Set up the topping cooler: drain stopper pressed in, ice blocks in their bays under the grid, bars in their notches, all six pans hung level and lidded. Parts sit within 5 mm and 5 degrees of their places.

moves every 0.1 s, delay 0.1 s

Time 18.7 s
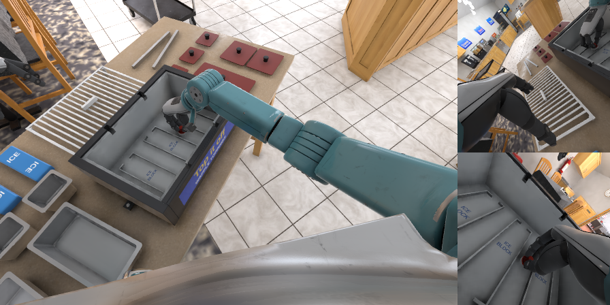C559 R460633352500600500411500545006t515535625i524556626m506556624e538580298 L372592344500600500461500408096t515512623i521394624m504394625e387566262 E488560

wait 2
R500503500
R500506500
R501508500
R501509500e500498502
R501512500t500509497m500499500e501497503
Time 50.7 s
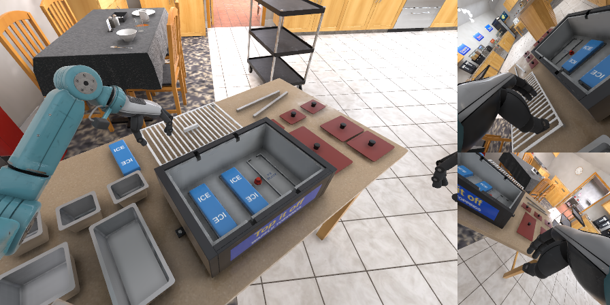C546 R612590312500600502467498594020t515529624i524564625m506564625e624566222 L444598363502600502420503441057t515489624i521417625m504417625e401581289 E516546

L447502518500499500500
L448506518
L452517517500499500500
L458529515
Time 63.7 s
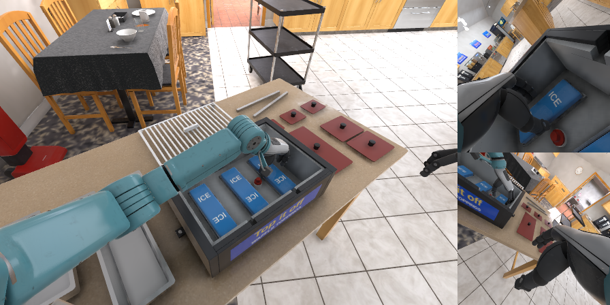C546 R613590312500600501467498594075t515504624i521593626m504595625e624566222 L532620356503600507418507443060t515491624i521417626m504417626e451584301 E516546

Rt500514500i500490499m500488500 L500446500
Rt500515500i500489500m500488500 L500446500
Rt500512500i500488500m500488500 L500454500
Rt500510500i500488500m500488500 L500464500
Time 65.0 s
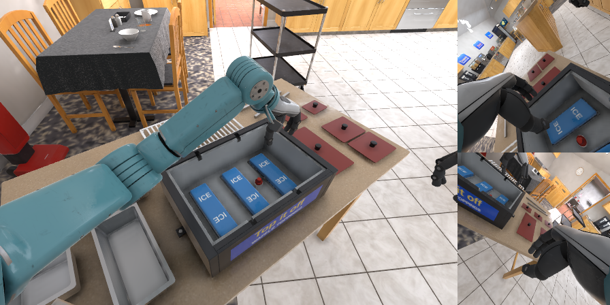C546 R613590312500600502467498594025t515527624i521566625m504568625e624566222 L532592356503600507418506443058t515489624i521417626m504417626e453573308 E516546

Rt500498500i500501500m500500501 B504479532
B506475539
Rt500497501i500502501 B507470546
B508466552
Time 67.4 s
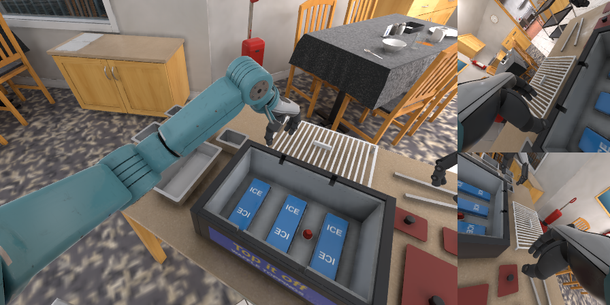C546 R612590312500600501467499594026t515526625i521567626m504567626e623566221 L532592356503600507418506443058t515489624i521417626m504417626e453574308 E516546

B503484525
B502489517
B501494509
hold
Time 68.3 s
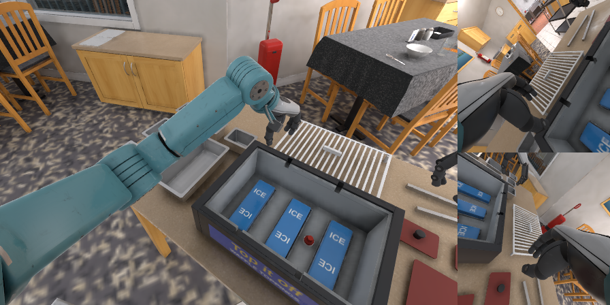C546 R612590312500600501467498594026t515526625i521567626m504567626e624566222 L532592356503600507418506443058t515489624i521417626m504417626e453573307 E516546

Re501502501 Le500502502
Re502505502 Le501505503
Re503507503 L500500500e501508505
R500499500e504508503 Le502509506
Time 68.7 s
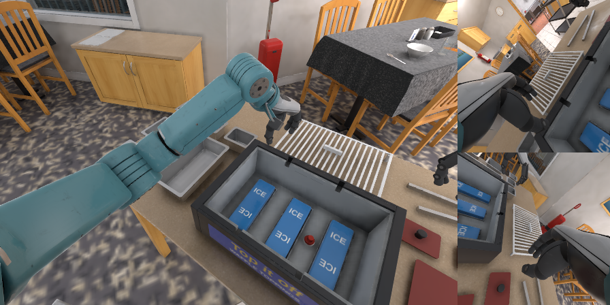C546 R612587311500600502467498594026t515526625i521567626m504567626e624565222 L532589355503600507418506443058t515489624i521417626m504417626e453573308 E516546

Re504510504 Le502510508
Re504512505 L500498500e503511509
Re504513506 Le503513510
R500499500e505513507 Le504513510
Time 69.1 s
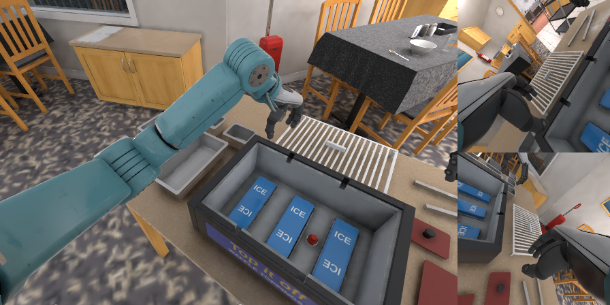C546 R612581309500600502467498594026t515526625i521567626m504567626e625562221 L531582353503600507418507443058t515489624i521417626m504417626e453570308 E516546

Re505513508 Le504513510
Re504513508 Le504512510
R500500500e504512507 L500500500e504511509
Re503511507 L500501500e504510508
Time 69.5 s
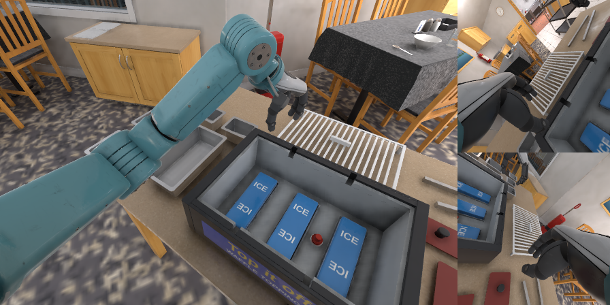C546 R610571305500600502467498594026t515526625i521567626m504567626e626558221 L530573349503600507418507443058t515489624i521417626m504417626e453566308 E516546

R500501500e503510506 Le504508507
Re502508505 L500501500e503506506
R500501500 Le502504504
hold
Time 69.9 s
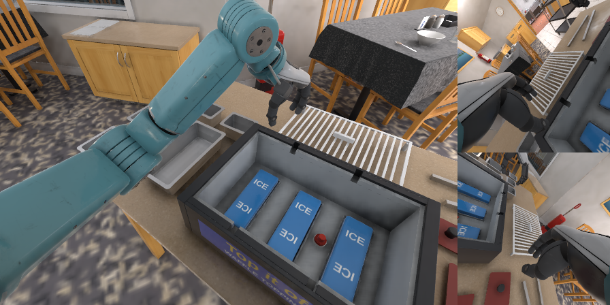C546 R610566303500600501467498594026t515526625i521567626m504567626e626557221 L529568347503600507418506443058t515489624i521417626m504417626e454564309 E516546

hold
hold
hold
E496501
E479505
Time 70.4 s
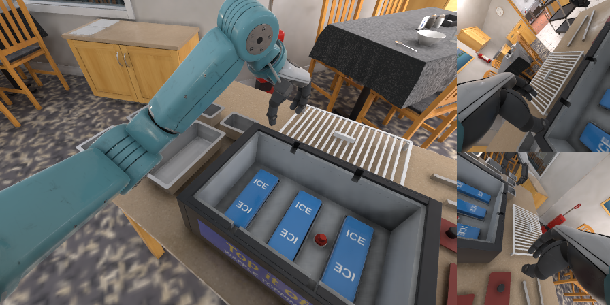C546 R610565303500600502467498594026t515526625i521567626m504567626e627557221 L529567346503600507418506443058t515489624i521417626m504417626e454564309 E516546

E455511
E439515
E443515
hold
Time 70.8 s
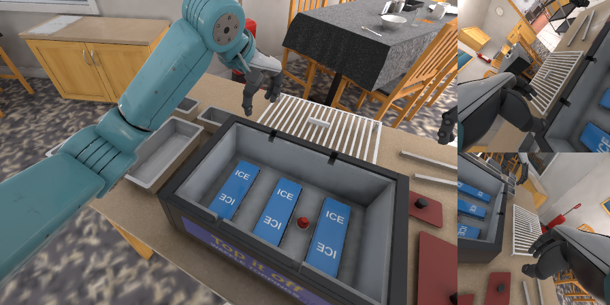C548 R597565319499600501453498588026t515526625i521567626m504567626e626556241 L511567350502600508428506431058t515489624i521417626m504417626e443563302 E507548

hold
hold
hold
hold
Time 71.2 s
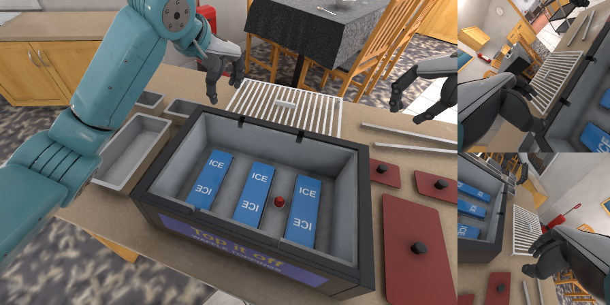C550 R585564331499600501443498582026t515526625i521567626m504567626e623555257 L496566352501600508437506423058t515489624i521417626m504417626e434563296 E500550

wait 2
R491505512500506500500 L484500500e482497500
R482511524500512500500 L467499500499499500500e468496498
R474515533500516500500 L453499501
R472517536500518500500 L449499500498499500500
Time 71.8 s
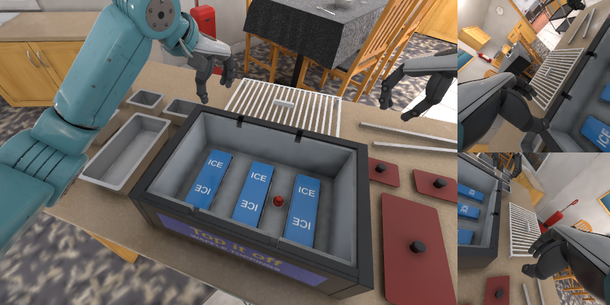C550 R580567338499600501452499588026t515526625i521567626m504567626e618558265 L486565352500600507438506422057t515489624i521417626m504417626e423562294 E500550

R471518538500519500500 L447499500498499500500
R470519539500519500500 L446499500498499500500
R469519539500519500500 L445499500498498500500
R470518538501519500500 L445499500
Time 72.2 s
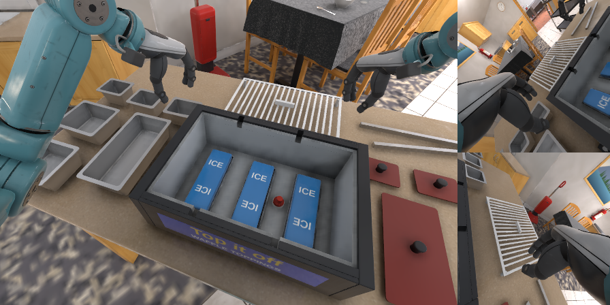C550 R567575354499600500478500598026t515526625i521567626m504567626e604562278 L463565351501600505439504421057t515489624i521417626m504417626e409563289 E500550

R470518538501519499500 L446499500498499501500
R470519539500520499500 L446499500498499501500
R470519539500520500500 L446499500498498500500
R471518538501519500500 L446499500
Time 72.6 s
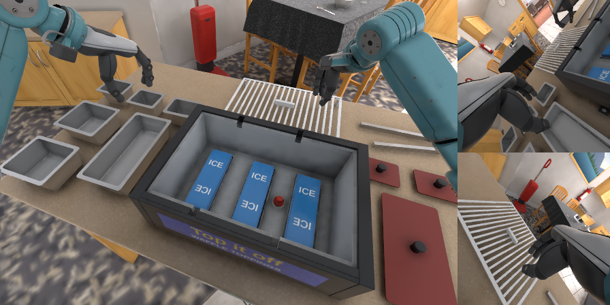C550 R556582369500600500503500600026t515526625i521567626m504567626e591562288 L443565351500600503440502420057t515489624i521417626m504417626e399562284 E500550

R473517536501519500500 L446498500499499500500
R475518533501518500500 L448498500498499501500
R482520523501512499500 L456499500
R490521513501506499500 L468499500499499500500
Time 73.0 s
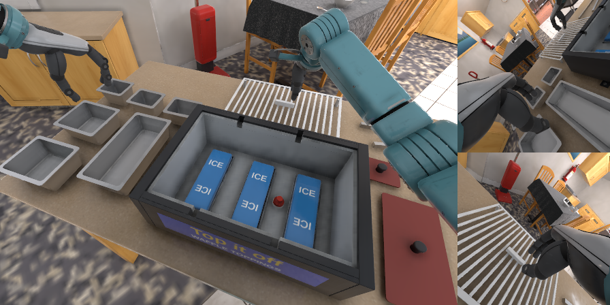C550 R543590385499600500532501595026t515526625i521567626m504567626e565556297 L417564351500600500442500419057t515489624i521417626m504417626e389558277 E500550

R497515506 L483499500
hold
L499500500
hold
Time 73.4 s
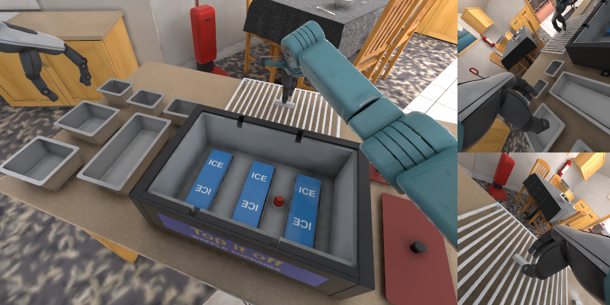C550 R542595388500600500535500594026t515526625i521567626m504567626e562556298 L411564351500600500442500418057t515489624i521417626m504417626e387557276 E500550

hold
hold
R500505500t500506500i500494500m500494500
R500510500
R500514500t500506500i500494500m500494500
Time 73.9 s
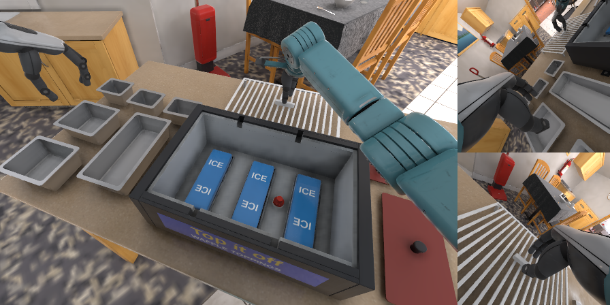C550 R542597388500600500535500594021t515528625i521565626m504565626e562557297 L411564351500600500442500418057t515489624i521417626m504417626e387557277 E500550

R500514500t500506500i500494500m500494500
R500510499t500505500i500494500m500494500
Rt500505500i500494500m500494500
Rt500506499i500493499m500496499
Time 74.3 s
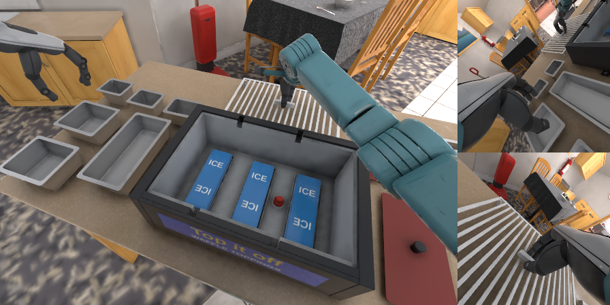C550 R542601388500600500535500594008t515535625i521558626m504558626e562559297 L411564351500600500442500418057t515489624i521417626m504417626e387557276 E500550

R500501500499500500500t500504499i500496499
Rt501509496i500494497m500496497
R500501500t501515495i499491496m500495497
Rt502516494i499490496m500494497
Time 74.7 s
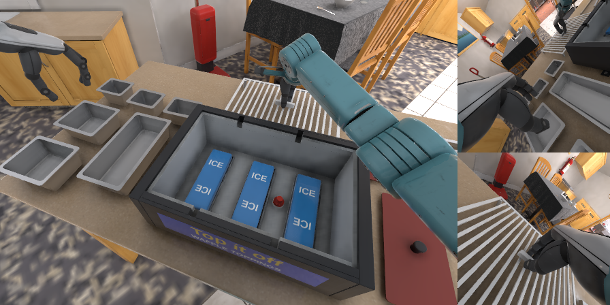C550 R542601387500600500535500594005t515536624i521556625m504556625e562558297 L411564351500600500442500418057t515489624i521417626m504417626e387557277 E500550

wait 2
R500485500
R500469500
R499457498
R498455494
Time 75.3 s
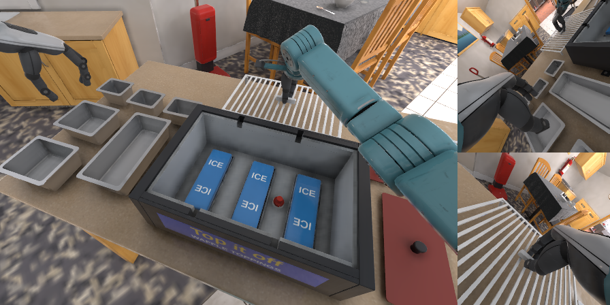C550 R542595387500600500535500594005t515536624i521556626m504556625e562556298 L411564351500600500442500418057t515489624i521417626m504417626e387557276 E500550

R496456490e508486502
R494458485e510488501
R492463478
R489467471
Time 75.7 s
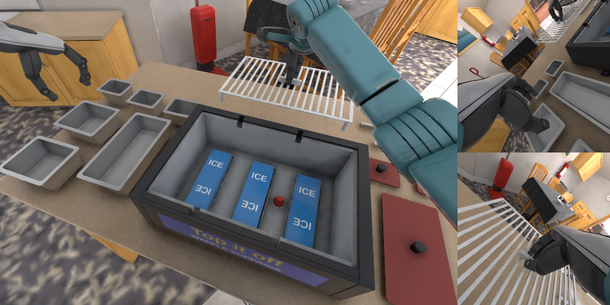C550 R540576383500600500535500594005t515536624i521556626m504556625e565551299 L411564351500600500442500418057t515489624i521417626m504417626e387557276 E500550

R486473463t501514495e515498498
R483479456e515500498
R481486451e510506497
R480491449e507505497
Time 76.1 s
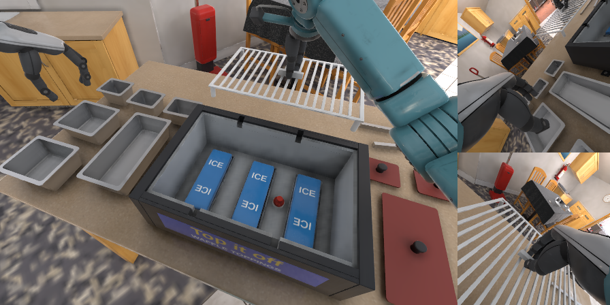C550 R533564365500600501535499594005t515536624i521556626m504556625e572551298 L411564351500600500442500418057t515489624i521417626m504417626e387557276 E500550

R479493449499500500500e518484499
R479494448e526463500
R481496447e522455500
R481496448e512456500
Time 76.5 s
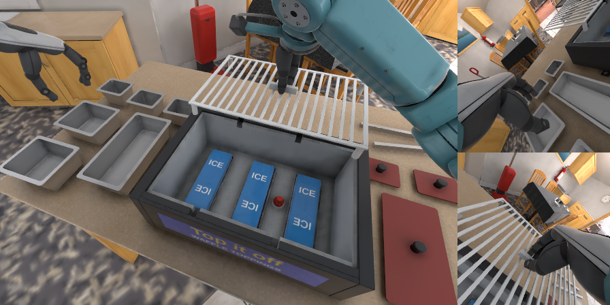C550 R526561346500600501535499594005t515536624i521556626m504556625e578545298 L411564351500600500442500418057t515489624i521417626m504417626e387557276 E500550

R480496448498500501500e502459500
R480497449e495461500
R482501451e489468500
R484507456e486478501
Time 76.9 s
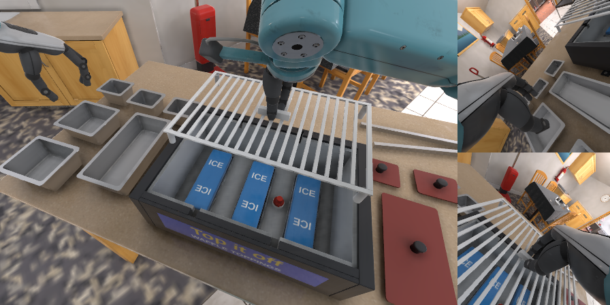C550 R517560321500600501535499594005t515536624i521556626m504556625e579524298 L411564351500600500442500418057t515489624i521417626m504417626e387557277 E500550

R488516471e489487501
R494522486e494493500
R498516496e498494499
R499506499e501493499
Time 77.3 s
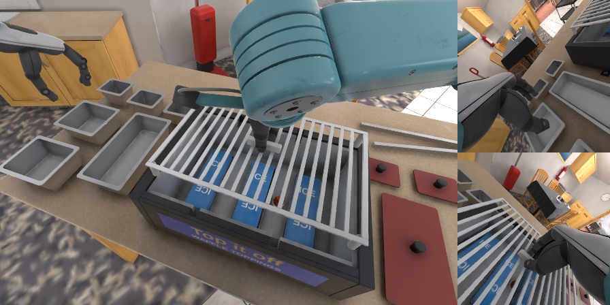C550 R513567311500600500535500594005t515536624i521556626m504556625e576520298 L411564351500600500442500418057t515489624i521417626m504417626e387557276 E500550

Re500491498
Rt500514495m501495498
hold
Re500496499
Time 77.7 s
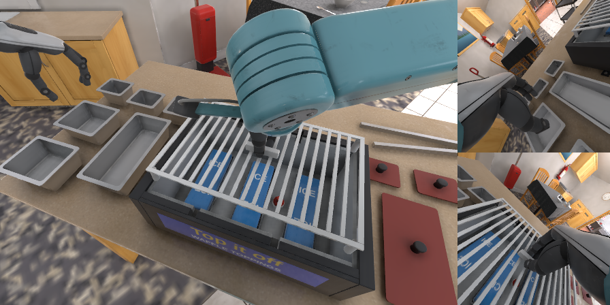C550 R513567311500600500535500594005t515536624i521556626m504556625e576518297 L411564351500600500442500418057t515489624i521417626m504417626e387557276 E500550

hold
hold
R500502499499500500500
R501504499498500501500e503498499
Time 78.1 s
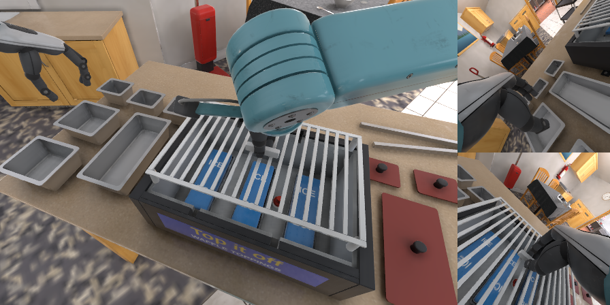C550 R513567311500600500535500594005t515536624i521556626m505556626e576517297 L411564351500600500442500418057t515489624i521417626m504417626e387557276 E500550

R501504498498500501500e504494498
R500503498498500501500e502494498
R500505499497500501500e502495498
R500507501e502494498
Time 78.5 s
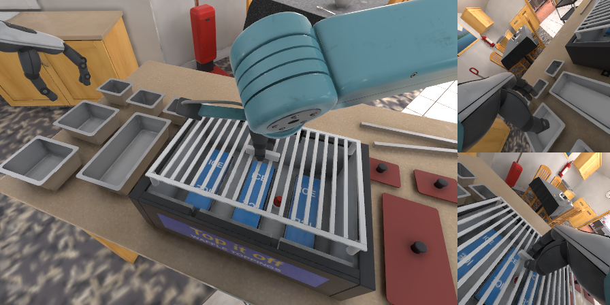C550 R513569310498600497535503594005t515536624i521556626m505557626e577515296 L411563351500600500442500418057t515489624i521417626m504417626e387557276 E500550

R502508504e501495498
R502508505e502498499
R501508503e502500500
R500508500
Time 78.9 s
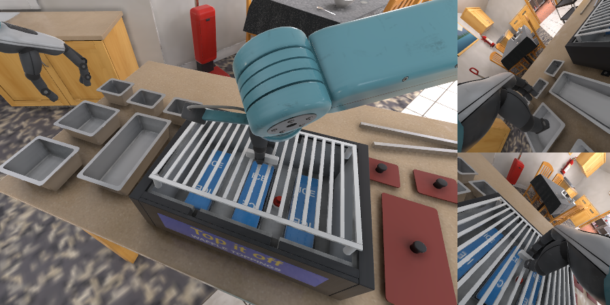C550 R513573311498600495535505594005t515536624i521556626m505557626e578514296 L411564351500600500442500418057t515489624i521417626m504417626e387557277 E500550

R499508497
R498508495
R499508497
R500508500
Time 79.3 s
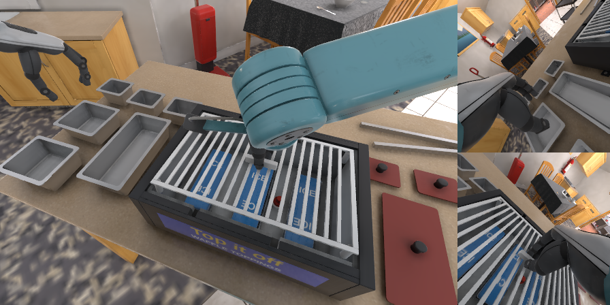C550 R513576310498600495535505594005t515536624i521556626m505557626e577515296 L411564351500600500442500418057t515489624i521417626m504417626e387557276 E500550

R501508502
R501508503
R501508503
R501509501
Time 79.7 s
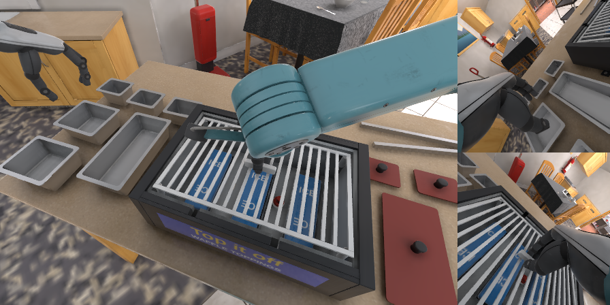C550 R513580311498600495535505594005t515536624i521556626m505557626e577518297 L411564351500600500442500418057t515489624i521417626m504417626e387557276 E500550

R500514499501500500500
R499520498503500499500
R499523498504500499500
R499523498504500499500
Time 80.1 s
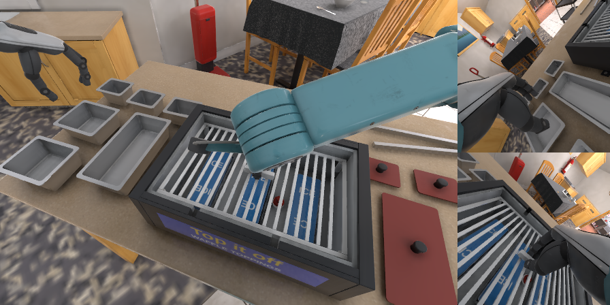C550 R513587311499600498535503594005t515536624i521556626m505557626e575522298 L411564351500600500442500418057t515489624i521417626m504417626e387557276 E500550

R499518498e491508502
R500513499501500499500
R500509500
R500508499
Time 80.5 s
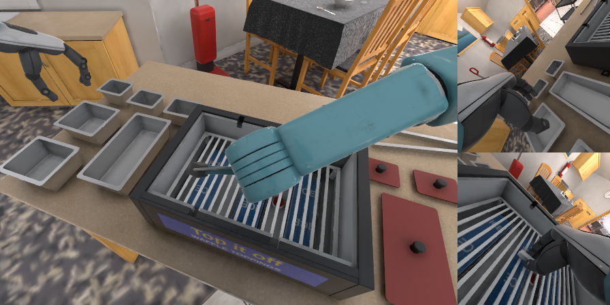C550 R513595311500600501535499594005t515536624i521556626m505557626e572526300 L411564351500600500442500418057t515489624i521417626m504417626e387557277 E500550

R500507500
R500506500
R500504500
hold
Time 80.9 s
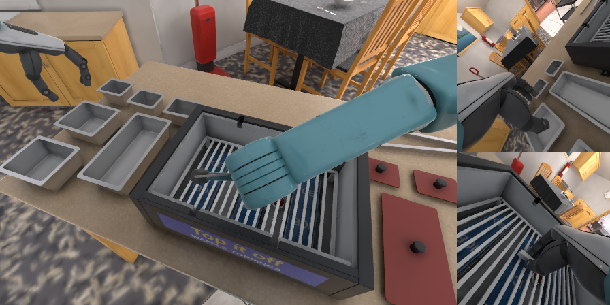C550 R513598310500600501535499594005t515536624i521556626m505557626e572528300 L411564351500600500442500418057t515489624i521417626m504417626e387557276 E500550

hold
R500500500
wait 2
Rt501507498i500495498m500497499
Rt500499500i500499500m500499500
R500499500i500501500m500501500
Rt500499500i500502500m500502500
Rt500499500i500503500m500503500
R500497500t500498500i500503500m500503500
R500484500t500491500i500509500m500509500
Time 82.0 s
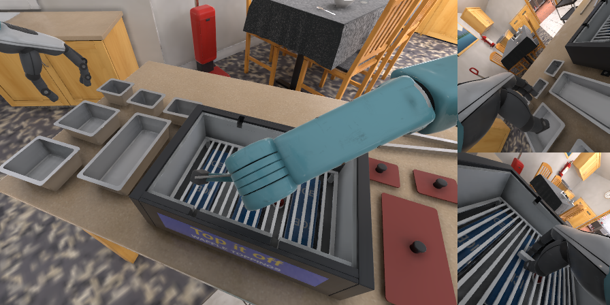C550 R513598310500600501535499594010t515534624i521558626m505559626e572528300 L411564351500600500442500418057t515489624i521417626m504417626e387557276 E500550

R502470501t500492500
R507459503t500495500e512472493
R515455506m500502499
R526459511
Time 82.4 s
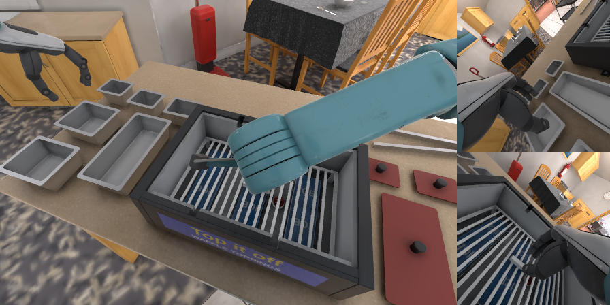C550 R515584311500600501535499594026t515526624i521567626m505567626e578517297 L411564351500600500442500418057t515489624i521417626m504417626e387557276 E500550

R536469516
R544481519
R548491521
R549498522500499500500e546506472
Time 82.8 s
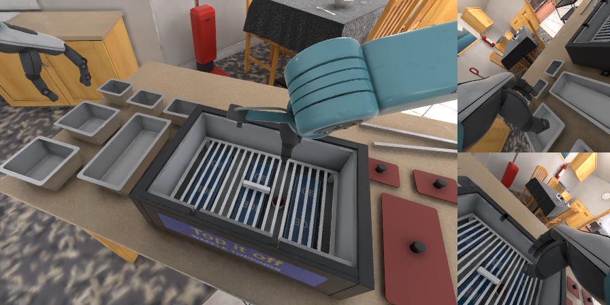C550 R529573317500600501535499594026t515526624i521567626m505567625e592514290 L411564351500600500442500418057t515489624i521417626m504417626e387557276 E500550

R549501522e541508471
R550502521e535510471
R550502521e533510470
R549502521e527509472
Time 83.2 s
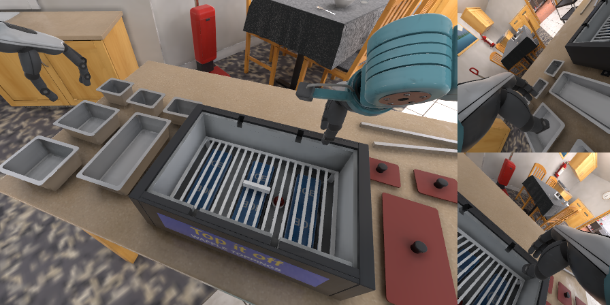C550 R553573328500600500534500594026t515526624i521567626m505567625e614518274 L411564351500600500442500418057t515489624i521417626m504417626e387557276 E500550

R549502522e523511474
R549502522e519508476
R550502521500499499500
R549502522
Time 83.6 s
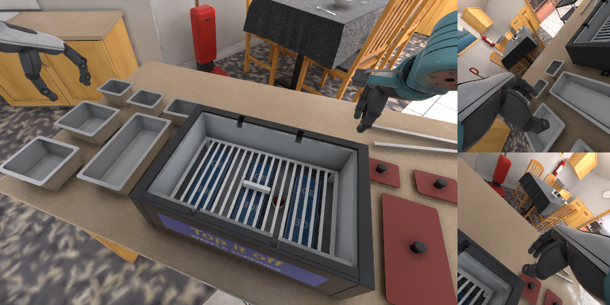C550 R571573336499600500534500594026t515526624i521567626m505567625e621522266 L411564351500600500442500418057t515489624i521417626m504417626e387557276 E500550

R549502522
R549502521
R550502521
R549502522
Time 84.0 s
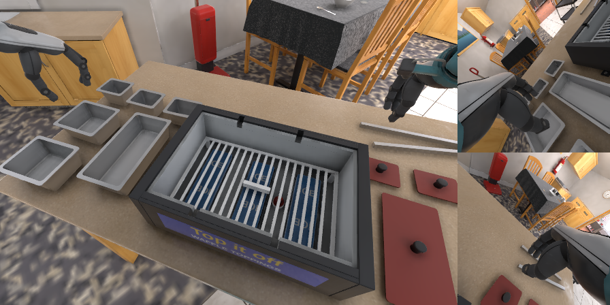C550 R595574346500600500533500594026t515526624i521567626m505567625e625525260 L411564351500600500442500418057t515489624i521417626m504417626e387557276 E500550

R549503522e500500500
R549506521500499500500
R547510520
R542521518
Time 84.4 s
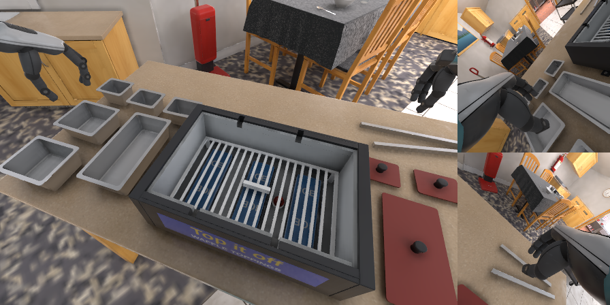C550 R616576355499600499532501595026t515526624i521567626m505567625e624526262 L411564351500600500442500418057t515489624i521417626m504417626e387557276 E500550

R536533516
R525543512
R515547507
R506542503e495513508
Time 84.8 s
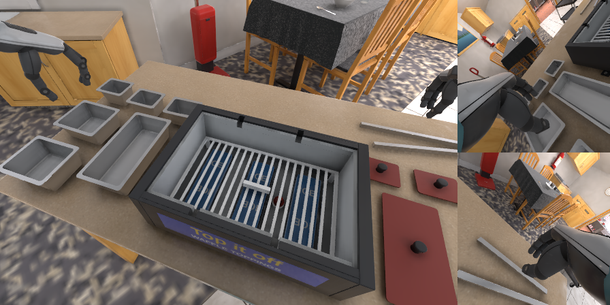C550 R630591361500600499532501595026t515526624i521567626m505567625e621533267 L411564351500600500442500418057t515489624i521417626m504417626e387557276 E500550

R502532501
R499518501
hold
R500501500
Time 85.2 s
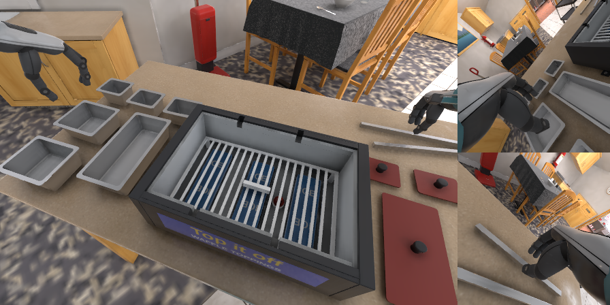C550 R631602362500600500532500595026t515526624i521567626m505567625e620536269 L411564351500600500442500418057t515489624i521417626m504417626e387557276 E500550

hold
hold
R499505500t500506500i500494500m499496500
R499511500
R500514500t500506500i500494500m500496500
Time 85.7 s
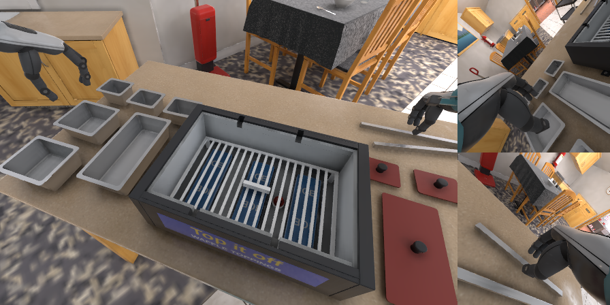C550 R631603362500600500532500595024t515527625i521566626m504567625e620536269 L411564351500600500442500418057t515489624i521417626m504417626e387557276 E500550

R500515500t500505500i500493500m500495500
R499509500t500505500i500494500m500495500
Rt500505500i500493499m500495500
Rt501500500i500498499m500495500
